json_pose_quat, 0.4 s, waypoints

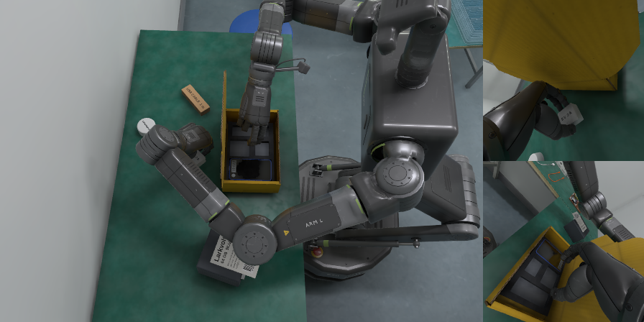R 387 45 895, 18 3 -98, -12 99 0, 64, tips 15 8 125, 23 87 125, 6 87 126, -9 40 66, -21 39 60. L 528 116 838, 9 -10 -99, 68 74 -1, 33, tips 16 -12 125, 23 -61 124, 5 -60 123, -10 -40 66, -22 -39 60. Base. Camera 368 593 1818, 4 -43 -90, -99 -14 3
{"right": {"position": [0.387, 0.045, 0.895], "rotation": [0.093, -0.062, 0.994, 0.007], "gripper": 0.064, "thumb": [0.015, 0.008, 0.125], "index": [0.023, 0.087, 0.125], "middle": [0.006, 0.087, 0.126], "ring": [-0.009, 0.040, 0.066], "little": [-0.021, 0.039, 0.060]}, "left": {"position": [0.528, 0.116, 0.838], "rotation": [0.062, 0.362, 0.930, -0.030], "gripper": 0.033, "thumb": [0.016, -0.012, 0.125], "index": [0.023, -0.061, 0.124], "middle": [0.005, -0.060, 0.123], "ring": [-0.010, -0.040, 0.066], "little": [-0.022, -0.039, 0.060]}, "base": [0.000, 0.000, 0.000]}

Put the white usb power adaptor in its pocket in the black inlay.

{"right": {"position": [0.403, -0.081, 0.920], "rotation": [0.101, -0.028, 0.995, 0.004], "gripper": 0.065, "thumb": [0.015, 0.007, 0.124], "index": [0.023, 0.086, 0.125], "ring": [-0.009, 0.040, 0.067]}, "left": {"position": [0.532, 0.107, 0.958], "rotation": [0.067, 0.127, 0.990, -0.014], "gripper": 0.019, "thumb": [0.017, -0.027, 0.123], "index": [0.022, -0.055, 0.122], "middle": [0.005, -0.055, 0.121], "ring": [-0.010, -0.041, 0.066], "little": [-0.021, -0.039, 0.060]}}
